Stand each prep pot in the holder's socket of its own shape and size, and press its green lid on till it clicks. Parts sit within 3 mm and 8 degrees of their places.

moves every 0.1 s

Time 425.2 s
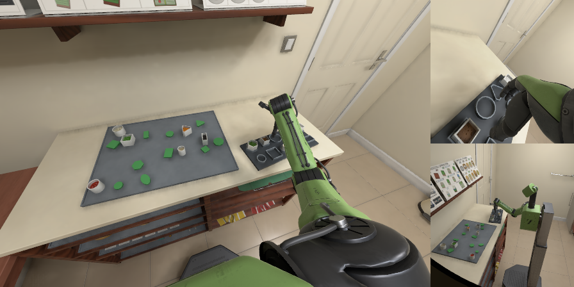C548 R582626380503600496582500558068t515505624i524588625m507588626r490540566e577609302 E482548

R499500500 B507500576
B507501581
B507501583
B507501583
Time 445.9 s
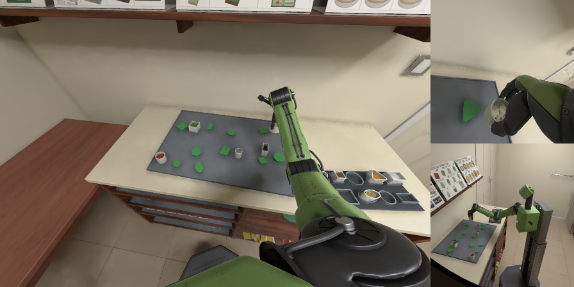C548 R581623391500600499576500565049t515513624i524577625m506577625r490542556e572605307 E482548

B489501417
B490501421
B490501425
B491501431
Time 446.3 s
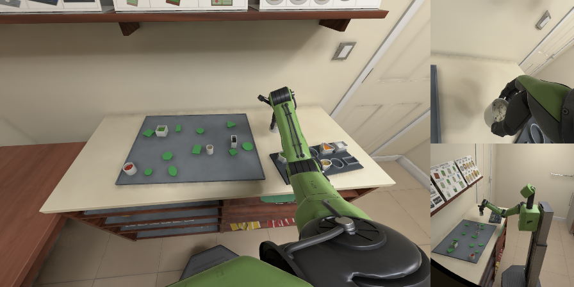C548 R581623391500600499576500565049t515513624i524577625m506577625r490542556e575605305 E482548

Rt502522496r500501500 B491501437
B493501444
R499499500 B494501452
B495501462
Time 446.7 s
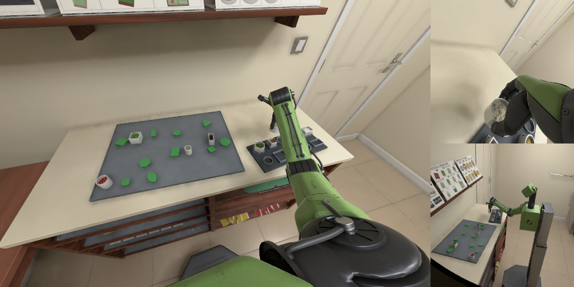C548 R580623391500600499576500565049t515513624i524577625m506577625r490543556e572605308 E482548

R498500501 B496501472
B498500481
hold
R498500500500499499500
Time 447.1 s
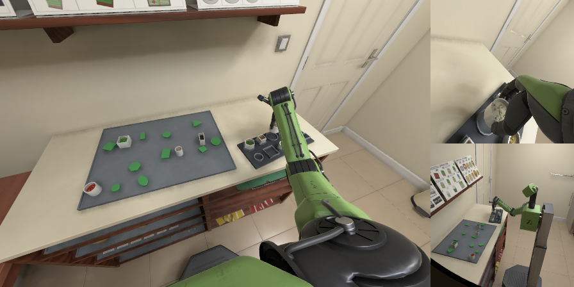C548 R580623391500600499576500565049t515513624i524577625m506577625r490543556e572605308 E482548

hold
R500499500500500500500
hold
R500499500
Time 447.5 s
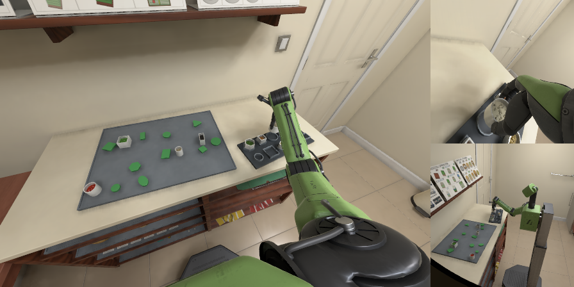C548 R580623391500600500576500565049t515513624i524577625m506577625r490543556e572605308 E482548

hold
hold
hold
R502509499500501500500
R504518498
